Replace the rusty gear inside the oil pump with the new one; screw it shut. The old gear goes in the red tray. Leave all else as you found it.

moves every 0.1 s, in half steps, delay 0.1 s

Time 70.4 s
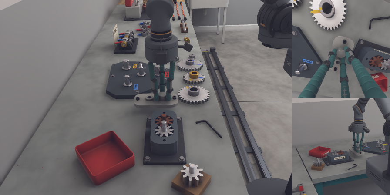C532 R509617436500600500584500445031e551502439

R502526500
R500510500
R500500500500500500500
hold
hold
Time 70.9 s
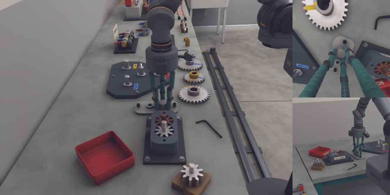C532 R509623436500600500584500445031e548505439

R500500500500502500511
hold
hold
hold
hold
hold
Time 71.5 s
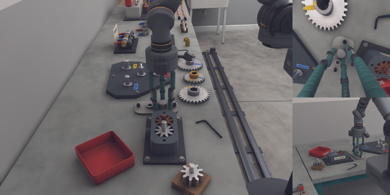C532 R509623436500600500583500445042e548505439

hold
R500498500
R500494500
R500488500
R500476500
R500454500
R501432494500492500500
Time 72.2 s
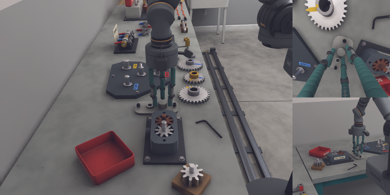C532 R509619436500600500583500445042e550504439

R500414480500476500500
R500420462500450500500
R498452438500420498500
R498484421502400498500
R497498415502392500500
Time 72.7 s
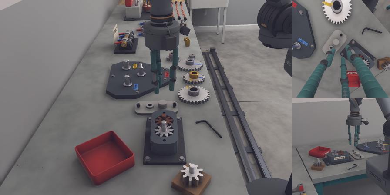C532 R509601426500600500599500488042e558497436

R499502417500394500500
R500502422498396498500
R499500432498410500500
R498500445500428500500
R500500464500452500500
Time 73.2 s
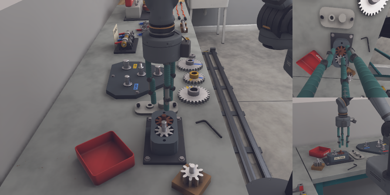C532 R508601405500600500568500573042e557500424

R500500482498476500500
R500500496498492500500
hold
R500500500
hold
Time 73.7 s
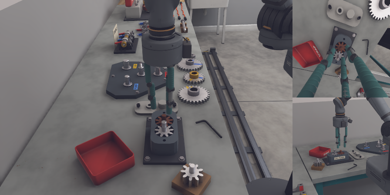C532 R508601401501600500555500584042e556501422

hold
R500516500500500502482
R500534500
R500540500
R500536500
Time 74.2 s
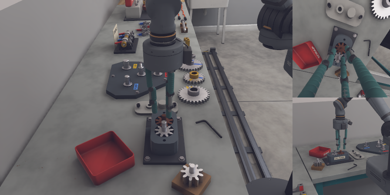C532 R508606401500600500555500584033e555502421

R500528502
R500520502
R500510500
hold
hold
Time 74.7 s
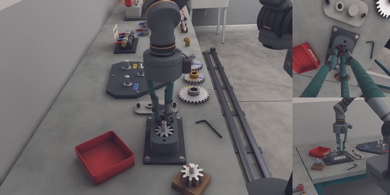C532 R508612401500600500555500584024e552504421

R500500500500500500476
hold
hold
hold
hold
R500498500
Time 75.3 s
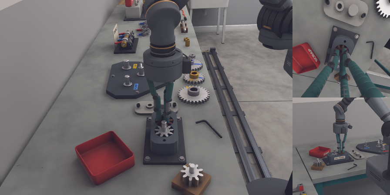C532 R508612401500600500555500584013e552504421

R500494500
R500490500
R500484500
R500478500
R500470500
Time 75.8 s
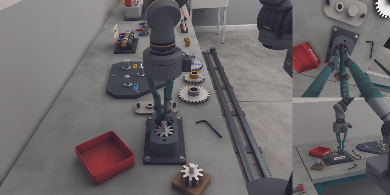C532 R508610401500600500555500584013e553504421

R500464500
R500456500
R502456500
R500472500
R500490500
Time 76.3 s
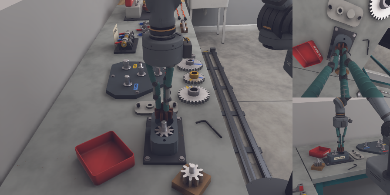C532 R508600401500600500555501584013e557500422

hold
hold
R500486500
R498472498500500502500
R487474491497500508500
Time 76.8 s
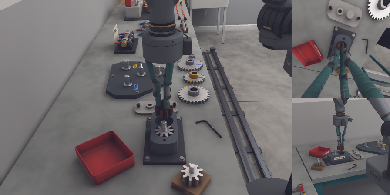C532 R508598401500600500555500584013e557500422

R474482481494500516500
R466486478494498519500
R464488478494498521500
R466494478494498521500
R468498479494498521500
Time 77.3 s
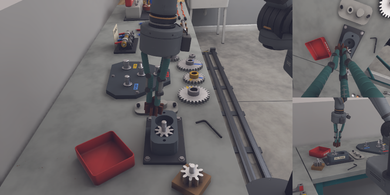C532 R501594397486599495553512584013e561497423

R466502480494498521500
R466504478494498521500
R466506480494498519500
R466510480494498519500
R466512480494498521500
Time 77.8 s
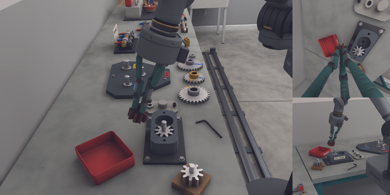C532 R491595391466594489548526584013e562497422

R468512481494498521500
R468512481494498521500
R466514480494500521500e487512487
R472512481496498518500e489518493
R480512484497498514500e492522503
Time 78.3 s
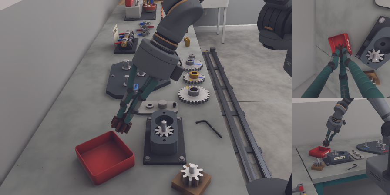C532 R482599385448584483540541582013e560499419

R479508486495498514500e493532513
R474508483494498517500e500550522
R470512483494500519500e508562523
R472512481492500521500e510570517
R474510481494498519500e509564511
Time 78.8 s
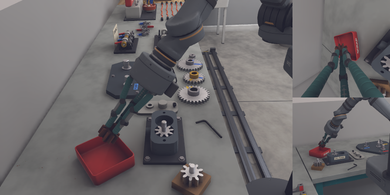C532 R474603380437575480532549581013e558511422

R483504488497498512500e511542511
R492500497497500506500e504520504
Re502502502
hold
hold
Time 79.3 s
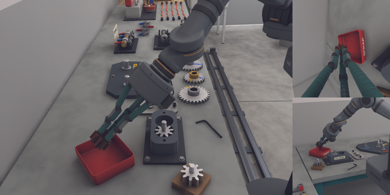C532 R471605378431568477526554580013e560520423

hold
hold
hold
R500518500500500500500
R500536500500500498500
R500544500502500498500
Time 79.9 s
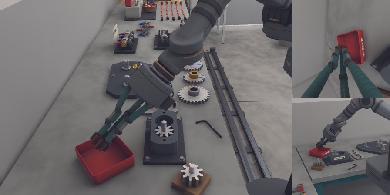C532 R471608378431569477526554580013e559521423

R500540500502500498500
R500532500500500498500
R500520502
R502508502
R502500500500500500500
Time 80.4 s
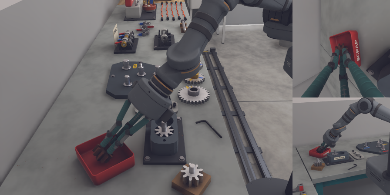C532 R470617378432570478527552581013e557528422

hold
hold
hold
hold
R500500498500500500523
hold
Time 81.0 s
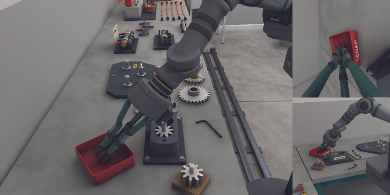C532 R470617378433570478528552581013e557528422

R500500500
hold
hold
hold
R502500500
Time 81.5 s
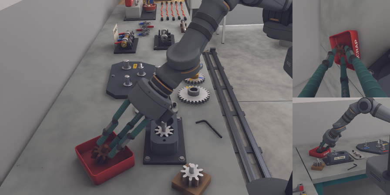C532 R470617378433570478528552581036e557528422

R502498500
R506490503
R514480505
R521464506
R523442506
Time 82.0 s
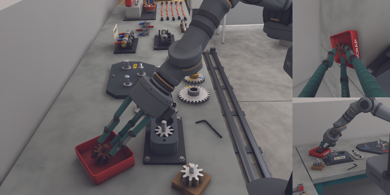C532 R472615378432570478528552581036e558526422

R530434503503500494500
R543440492506500484500
R552454481508500477500e506406464
R553474473511500475500e505428450
R553490471511500473500e504452442
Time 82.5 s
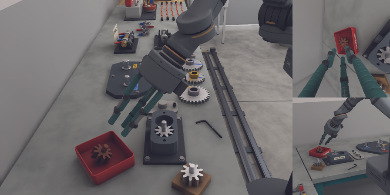C532 R482599378439577480532547582036e563505421

R556498468511500471500
R556502464511500469500
R556500464511500469500
R556500466509500469500
R556500466509498469500
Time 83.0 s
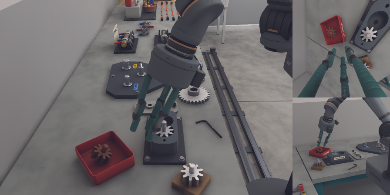C532 R497597369462592488542529586036e564499409

R556502466511498469500
R558506464511500471500
R560512466509500473500
R558520468506500477500
R549524471506500481500
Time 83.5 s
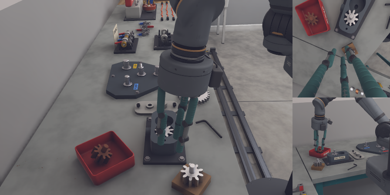C532 R512598360489599497547508588036e562503398

R537524478505500486500
R524518484
R513510491500500498500
R506504499
hold
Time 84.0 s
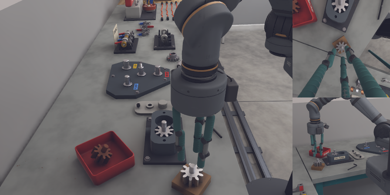C532 R522604354499600500547500588036e561506391

R500502500
hold
R500500500
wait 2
R500516500500500498492
R500532500
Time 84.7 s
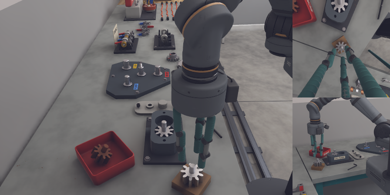C532 R522604354499600500547500588036e561506391

R498538502
R498534502
R500526502
R502518500
R500510500
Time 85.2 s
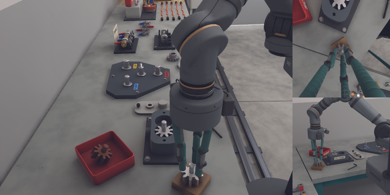C532 R521613354500600500547499588028e558510389

hold
hold
hold
R500500498500498500472
hold
hold
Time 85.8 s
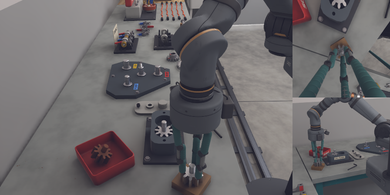C532 R521614354500600500547500589028e558510389

hold
R500498500
R500498500500502500500
R500494500
R500490500
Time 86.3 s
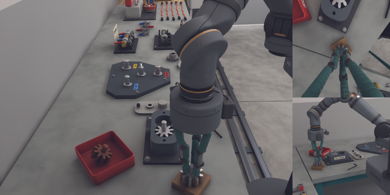C532 R521614354500600500547500588013e558510389

R500484500
R502478500
R500468500
R500464500
R500476500
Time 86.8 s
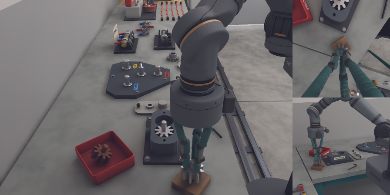C532 R522609354500600500547500588013e559508390

hold
hold
hold
R497474512
R493448525
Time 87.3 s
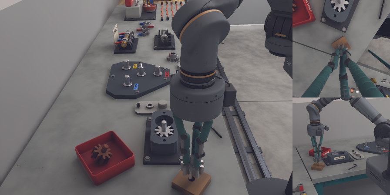C532 R521606354500600500547500588013e560507390

R487436551498502500500
R480438572500504500500
R474462592500506500500
R471488604500506500500
R469498607500506500500
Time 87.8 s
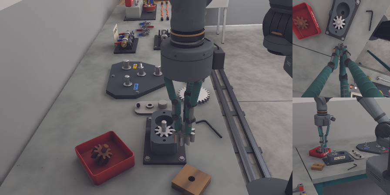C532 R517593370500600500549500587013e562500403

R469498607502506500500
R471502602502506500500
R475508590500506500500
R484528559500504500500
R493548527502502500500
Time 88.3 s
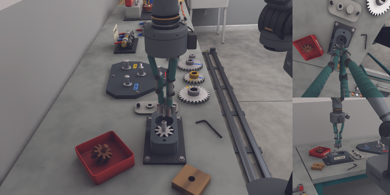C532 R509594398500600499554501584013e559498420

R497546506
R500532498
R502516500
R502506500
hold
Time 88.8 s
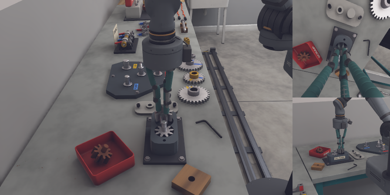C532 R508604401500600500555500584013e555501421

hold
hold
hold
hold
R500502500
R500506500
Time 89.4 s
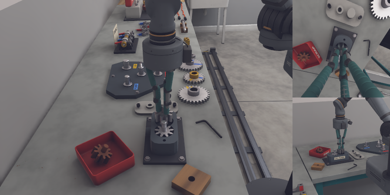C532 R508604401500600500555500584013e555501421

R502508500
R502508500
R500508502
R500508502
R500508500
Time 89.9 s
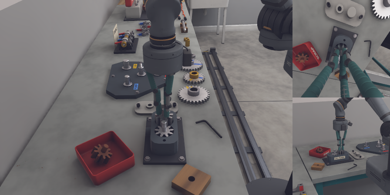C532 R508607401500600500555500584013e554502421

R500508500
R500508500
R500510500
R502510500
R500510500
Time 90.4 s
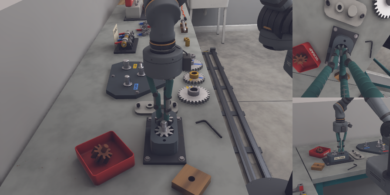C532 R508610401500600500555500584013e553503420

R500508500
R500506500
hold
R500500500
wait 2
R500502500500500500530
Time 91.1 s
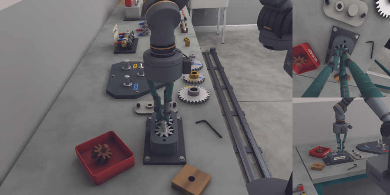C532 R508612401500600500555500584013e552504420

hold
hold
hold
hold
hold
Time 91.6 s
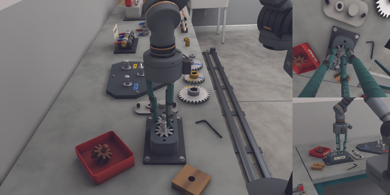C532 R508612401500600500555500584039e552504420

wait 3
R500498500
R500494500
R500488500
R500472500
R500452502
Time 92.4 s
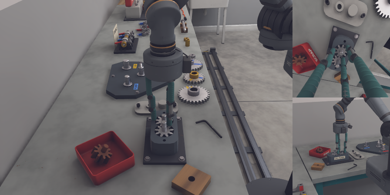C532 R508611401500600500555500584043e553504420

R502452520500524500500
R501468548500564500500
R501486572498592498500
R502496581498602498500
R502504581500604498500
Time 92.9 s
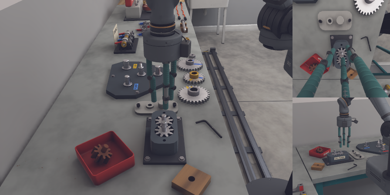C532 R508601411500600500584501554043e557499427

R502512579502604500500
R503526573502598500500
R502540562500582500500
R501544546500562500500
R499538530502542500500
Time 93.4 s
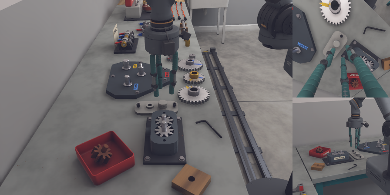C532 R509607431500600499594500465043e556498437

R500526516502524500500
R501514508500510500500
R500506504500504500500
hold
hold
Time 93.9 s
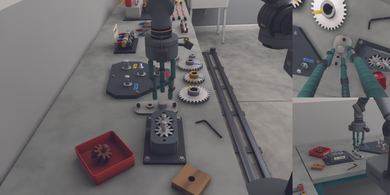C532 R509613436500600500584500445043e553501439

hold
R502516500500500500500
R500532502
R498536502500502500500
R500534502
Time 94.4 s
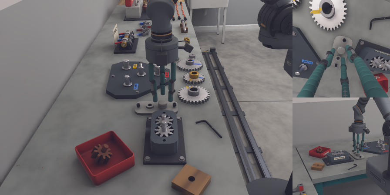C532 R509617436500600500584500445043e551502438

R502526502
R500518502
R500510500
hold
hold
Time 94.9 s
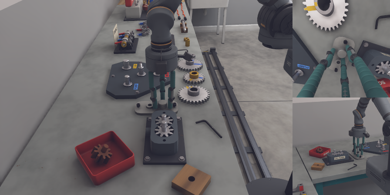C532 R509623436500600500583500444043e548505438

hold
R500500500500500500460
R500500500500498500460
R500500500500500500460
R500500500500502500464
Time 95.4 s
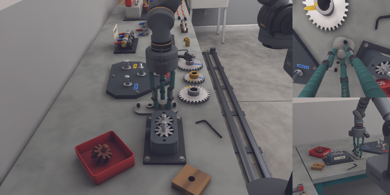C532 R509623436500600500583500445033e548505438

R500500502
R500498502
R500494502
R500488500
R498478500
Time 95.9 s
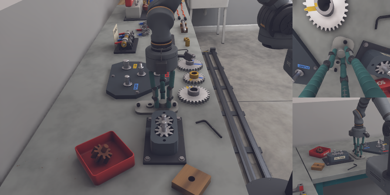C532 R509623436500600500583500444031e548505439

R500470500
R500476500
hold
hold
hold
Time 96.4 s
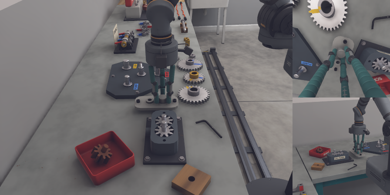C532 R509618436500600500583500444031e550503439

R500472500
R500442498500498502500
R499418490500488502500
R500410480500476500500
R500428464500454500500
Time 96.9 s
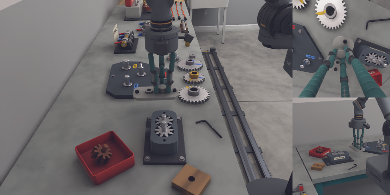C532 R509605435499600500586500449031e556498439

R499458448500434500500
R498482439502424500500
R498494439502424500500
R498498439500424500500
R498498441498426502500
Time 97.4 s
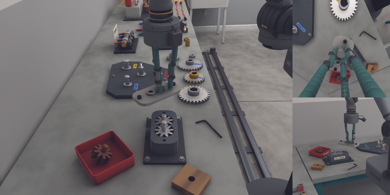C532 R509597420500600501599500512031e560496432

R500498442498426500500
R500498444500426500500
R500500442500426502500
R500502446498432502500
R500510466498456502500
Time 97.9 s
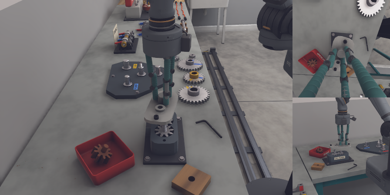C532 R508597404500600500568500574031e558498424

R499518486498482500500
R500514498498496500500
hold
R502498502500500500500
hold
